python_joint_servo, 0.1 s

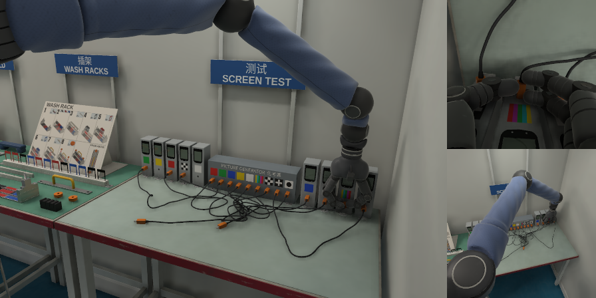R joints 106 56 125 64 48 22 80, 350 -1107 40, 8 -4 -100, 46 89 0, 4, tips 0 -15 159, 15 9 160, -15 13 160. Torso joints 767. Base. Camera -601 -589 543, 95 -12 -30, -12 -99 2
arm.servo_j([1.855, 0.977, 2.186, 1.122, 0.839, 0.393, 1.393])
arm.gripper.move(0.004)
arm.move_thumb(0.000, -0.015, 0.159)
arm.move_index(0.015, 0.009, 0.160)
arm.move_middle(-0.015, 0.013, 0.160)
torso.move(0.767)
base.move(0.000, 0.000, 0.000)

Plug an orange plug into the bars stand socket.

arm.servo_j([1.854, 0.977, 2.187, 1.120, 0.839, 0.397, 1.395])
arm.gripper.move(0.000)
arm.move_thumb(0.000, -0.002, 0.151)
arm.move_index(0.015, 0.000, 0.154)
arm.move_middle(-0.015, 0.003, 0.154)
